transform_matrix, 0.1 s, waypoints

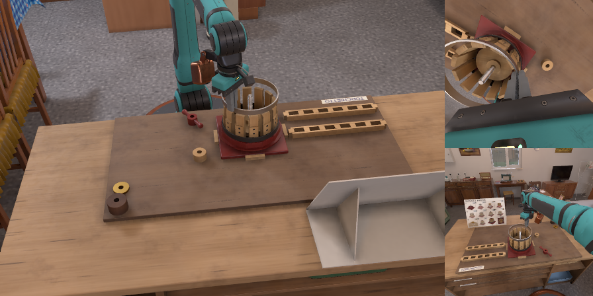R 560 168 184, -2 1 -100, 77 -64 -2, 3. Camera 1721 183 1049, -75 -3 -66, 0 100 -4
matrix: 0.642 0.767 -0.020 0.560 0.767 -0.642 0.014 0.168 -0.002 -0.024 -1.000 0.184; gripper: 0.003

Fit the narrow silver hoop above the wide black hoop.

matrix: 0.641 0.767 -0.023 0.559 0.767 -0.641 0.017 0.168 -0.002 -0.029 -1.000 0.166; gripper: 0.001
